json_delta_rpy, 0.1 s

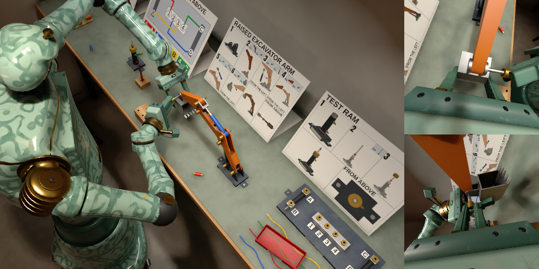R 434 145 168, 62 77 -13, 10 -24 -96, 13. L 485 174 120, 21 -55 -81, -93 -36 0, 56. Base. Camera 304 -711 1267, 15 52 -84, 96 -29 0

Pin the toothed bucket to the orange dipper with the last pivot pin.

{"right": {"position": {"x": 5.5, "y": 1.5, "z": 0.1}, "grip": 0.00}, "left": {"grip": 0.41}}
